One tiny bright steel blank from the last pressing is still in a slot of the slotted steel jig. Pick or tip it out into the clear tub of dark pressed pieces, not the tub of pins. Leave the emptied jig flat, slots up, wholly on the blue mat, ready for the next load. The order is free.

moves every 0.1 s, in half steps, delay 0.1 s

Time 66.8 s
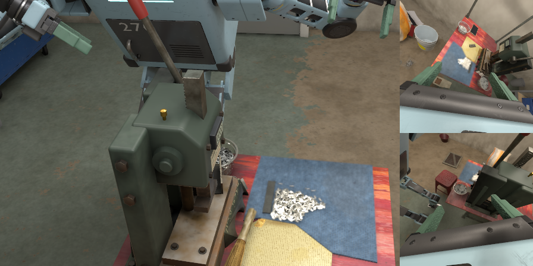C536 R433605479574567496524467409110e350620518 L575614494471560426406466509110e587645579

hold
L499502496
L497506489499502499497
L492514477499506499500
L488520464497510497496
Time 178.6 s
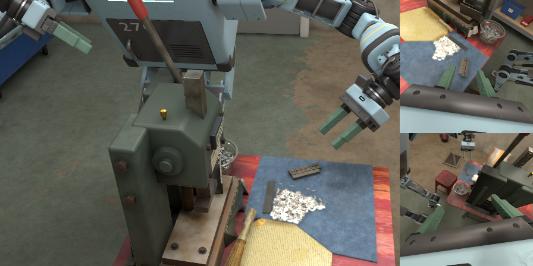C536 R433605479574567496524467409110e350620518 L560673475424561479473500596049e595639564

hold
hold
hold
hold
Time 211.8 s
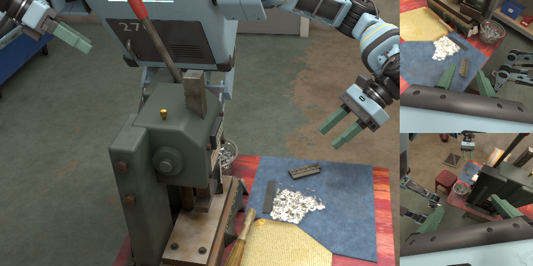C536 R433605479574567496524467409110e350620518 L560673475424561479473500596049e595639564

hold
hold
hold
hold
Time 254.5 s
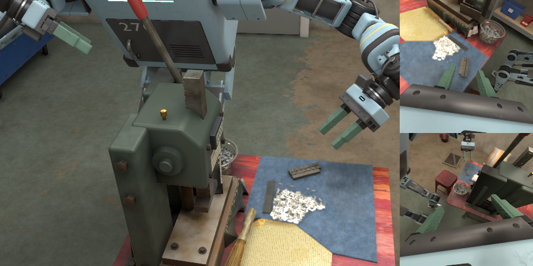C536 R433605479574567496524467409110e350620518 L560673475424561479473500596049e595639564

hold
hold
hold
hold
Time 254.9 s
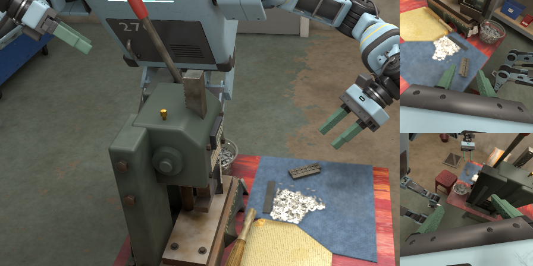C536 R433605479574567496524467409110e350620518 L560673475424561479473500596049e595639564

hold
hold
hold
hold
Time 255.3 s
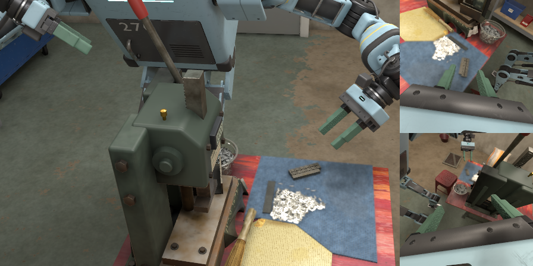C536 R433605479574567496524467409110e350620518 L560673475424561479473500596049e595639564

hold
hold
hold
hold
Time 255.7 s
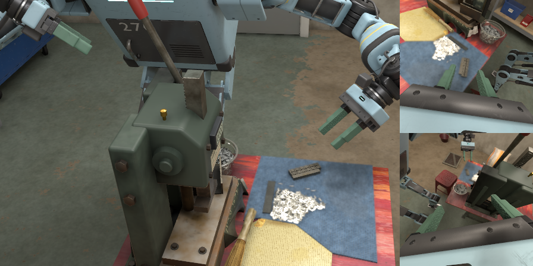C536 R433605479574567496524467409110e350620518 L560673475424561479473500596049e595639564

hold
hold
hold
hold
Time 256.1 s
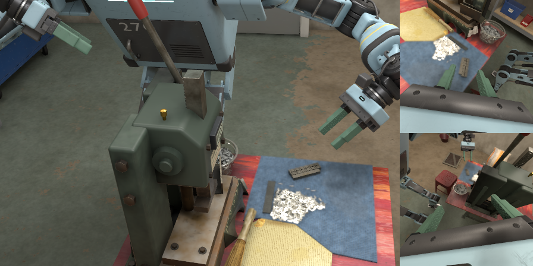C536 R433605479574567496524467409110e350620518 L560673475424561479473500596049e595639564

hold
hold
hold
hold
hold
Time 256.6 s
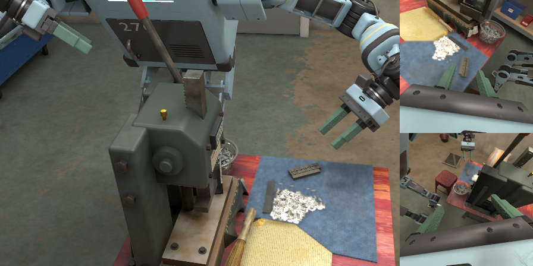C536 R433605479574567496524467409110e350620518 L560673475424561479473500596049e595639564

hold
hold
hold
hold
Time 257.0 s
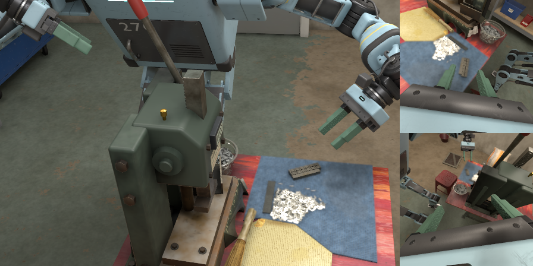C536 R433605479574567496524467409110e350620518 L560673475424561479473500596049e595639564

hold
hold
hold
hold
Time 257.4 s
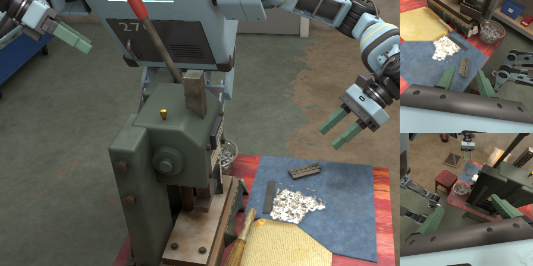C536 R433605479574567496524467409110e350620518 L560673475424561479473500596049e595639564

hold
hold
hold
hold
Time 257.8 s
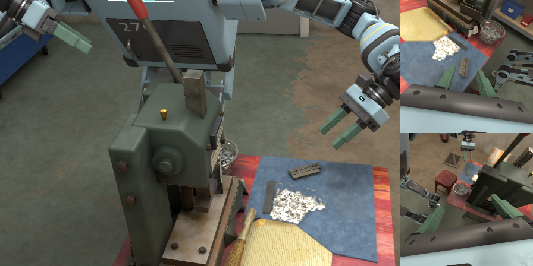C536 R433605479574567496524467409110e350620518 L560673475424561479473500596049e595639564

hold
hold
hold
hold
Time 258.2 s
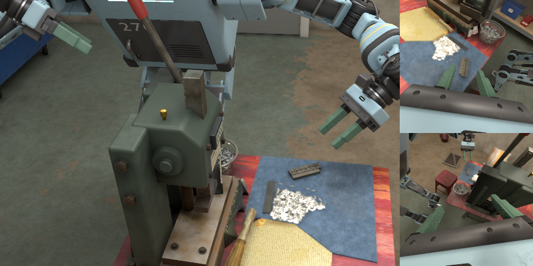C536 R433605479574567496524467409110e350620518 L560673475424561479473500596049e595639564

hold
hold
hold
hold
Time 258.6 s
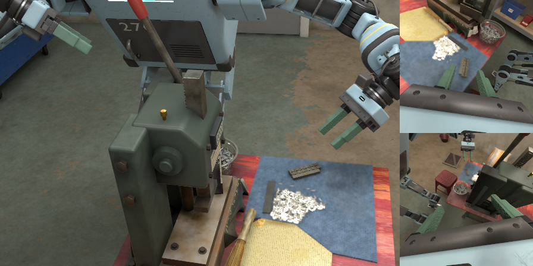C536 R433605479574567496524467409110e350620518 L560673475424561479473500596049e595639564

hold
hold
hold
hold
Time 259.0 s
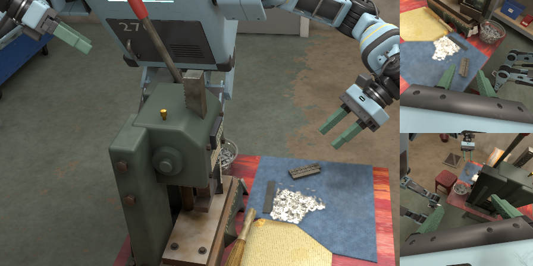C536 R433605479574567496524467409110e350620518 L560673475424561479473500596049e595639564

hold
hold
hold
hold
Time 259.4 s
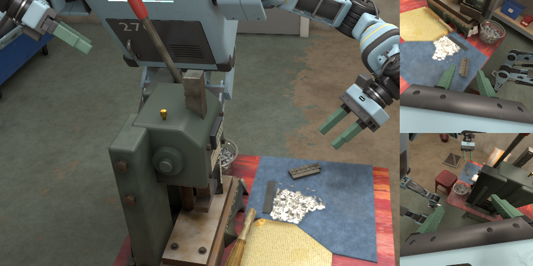C536 R433605479574567496524467409110e350620518 L560673475424561479473500596049e595639564

hold
hold
hold
hold
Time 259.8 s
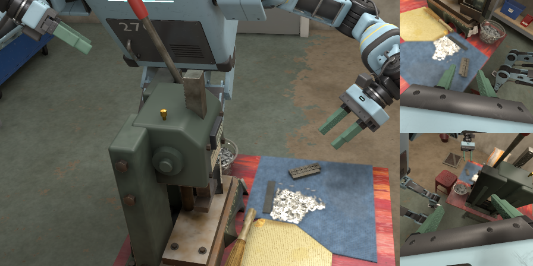C536 R433605479574567496524467409110e350620518 L560673475424561479473500596049e595639564

hold
hold
hold
hold
hold
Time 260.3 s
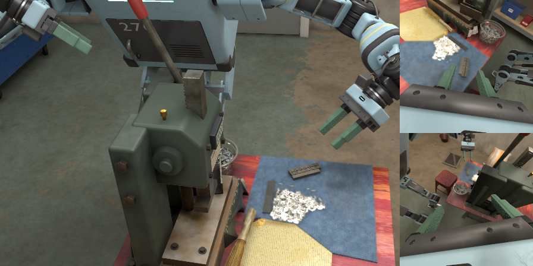C536 R433605479574567496524467409110e350620518 L560673475424561479473500596049e595639564

hold
hold
hold
hold
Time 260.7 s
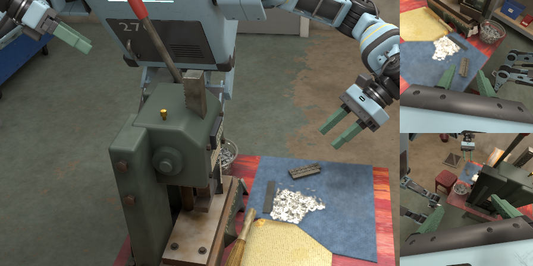C536 R433605479574567496524467409110e350620518 L560673475424561479473500596049e595639564

hold
hold
hold
hold
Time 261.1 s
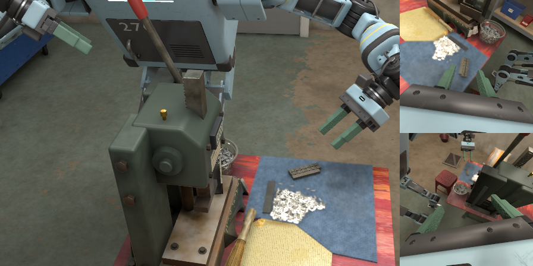C536 R433605479574567496524467409110e350620518 L560673475424561479473500596049e595639564

hold
hold
hold
hold
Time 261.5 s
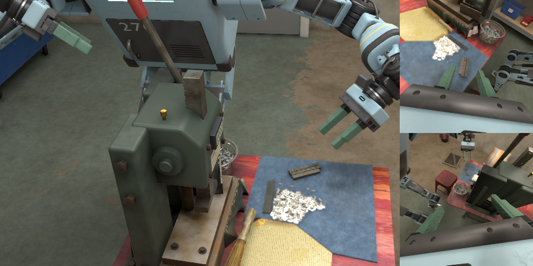C536 R433605479574567496524467409110e350620518 L560673475424561479473500596049e595639564

hold
hold
hold
hold
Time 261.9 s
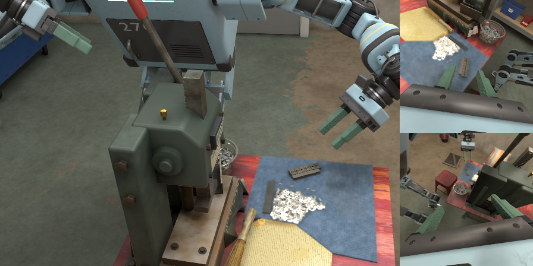C536 R433605479574567496524467409110e350620518 L560673475424561479473500596049e595639564

hold
hold
hold
hold
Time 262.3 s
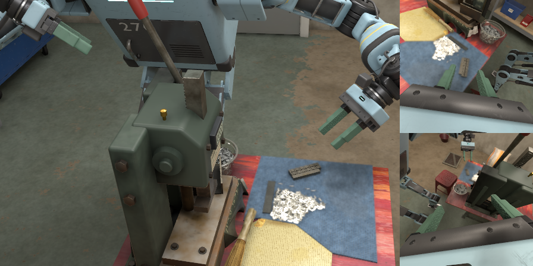C536 R433605479574567496524467409110e350620518 L560673475424561479473500596049e595639564

hold
hold
hold
hold
hold
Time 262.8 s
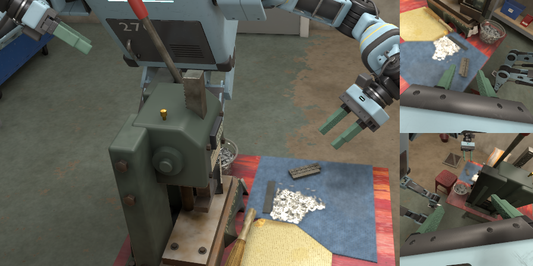C536 R433605479574567496524467409110e350620518 L560673475424561479473500596049e595639564

hold
hold
hold
hold
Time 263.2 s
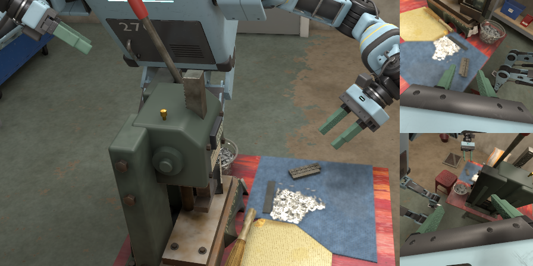C536 R433605479574567496524467409110e350620518 L560673475424561479473500596049e595639564

hold
hold
hold
hold
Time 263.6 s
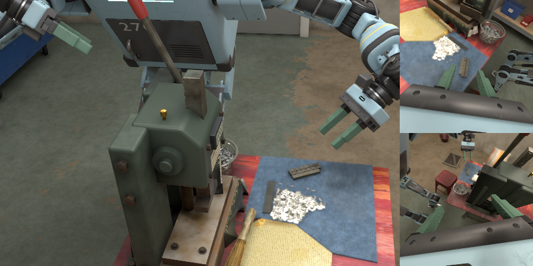C536 R433605479574567496524467409110e350620518 L560673475424561479473500596049e595639564

hold
hold
hold
hold
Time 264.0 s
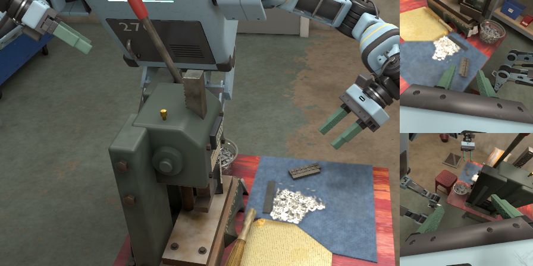C536 R433605479574567496524467409110e350620518 L560673475424561479473500596049e595639564

hold
hold
hold
hold
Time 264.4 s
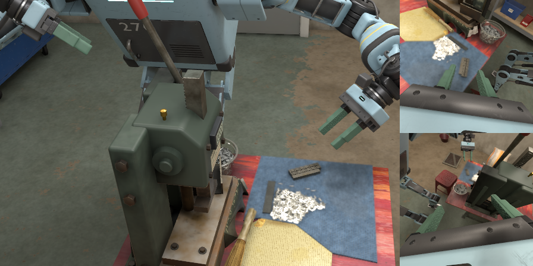C536 R433605479574567496524467409110e350620518 L560673475424561479473500596049e595639564

hold
hold
hold
hold
hold
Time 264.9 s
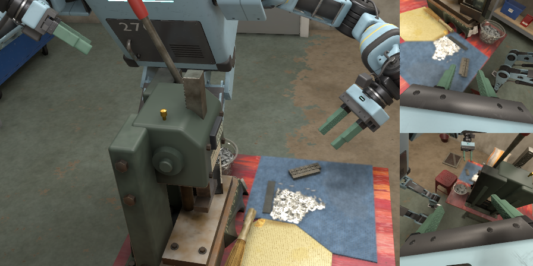C536 R433605479574567496524467409110e350620518 L560673475424561479473500596049e595639564

hold
hold
hold
hold
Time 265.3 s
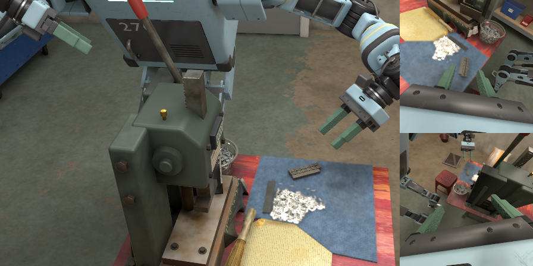C536 R433605479574567496524467409110e350620518 L560673475424561479473500596049e595639564

hold
hold
hold
hold
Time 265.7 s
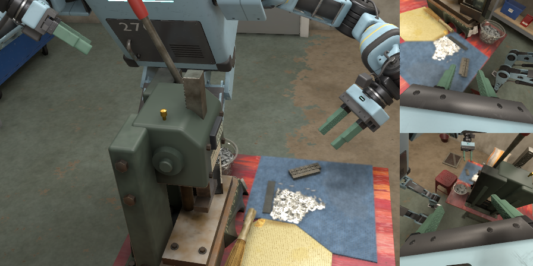C536 R433605479574567496524467409110e350620518 L560673475424561479473500596049e595639564

hold
hold
hold
hold
hold
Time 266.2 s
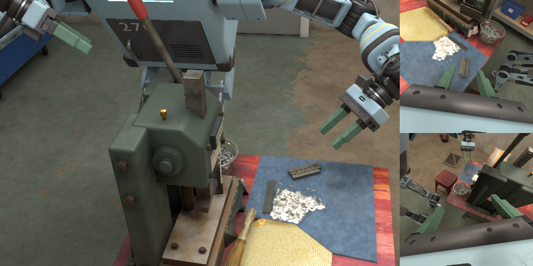C536 R433605479574567496524467409110e350620518 L560673475424561479473500596049e595639564

hold
hold
hold
hold
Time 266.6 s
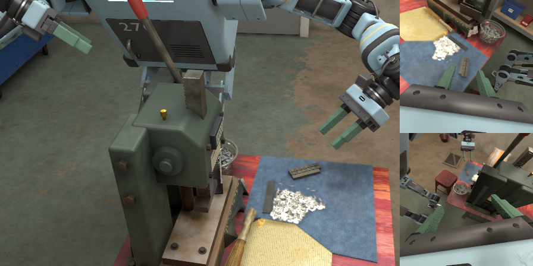C536 R433605479574567496524467409110e350620518 L560673475424561479473500596049e595639564

hold
hold
hold
hold
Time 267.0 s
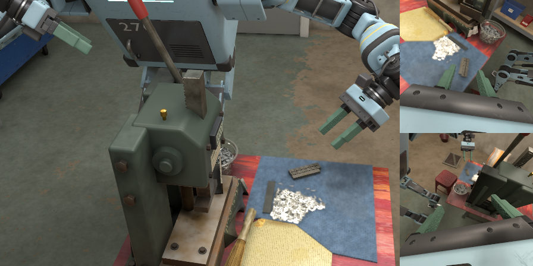C536 R433605479574567496524467409110e350620518 L560673475424561479473500596049e595639564

hold
hold
hold
hold
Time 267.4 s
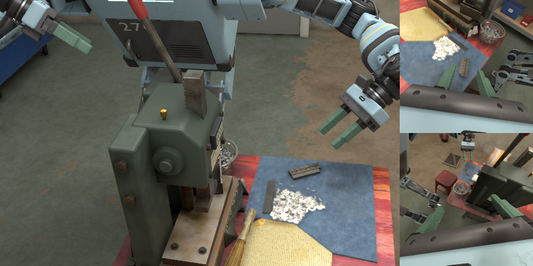C536 R433605479574567496524467409110e350620518 L560673475424561479473500596049e595639564

hold
hold
hold
hold
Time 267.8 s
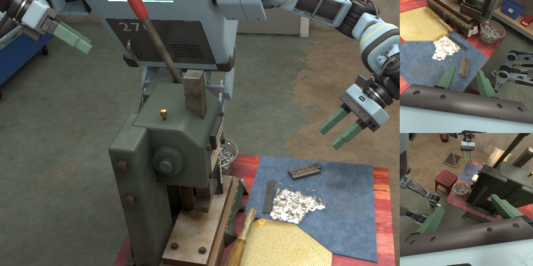C536 R433605479574567496524467409110e350620518 L560673475424561479473500596049e595639564

hold
hold
hold
hold
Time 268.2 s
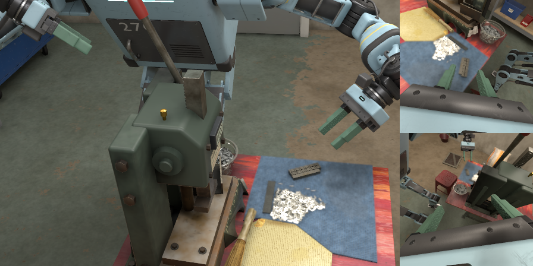C536 R433605479574567496524467409110e350620518 L560673475424561479473500596049e595639564

hold
hold
hold
hold
hold
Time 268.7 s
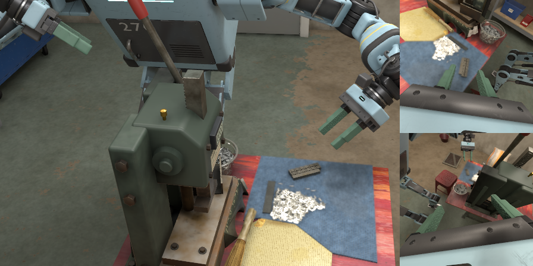C536 R433605479574567496524467409110e350620518 L560673475424561479473500596049e595639564

hold
hold
hold
hold
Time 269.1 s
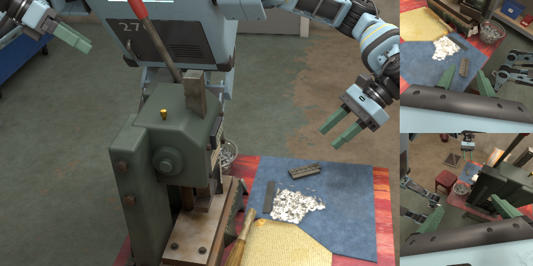C536 R433605479574567496524467409110e350620518 L560673475424561479473500596049e595639564

hold
hold
hold
hold
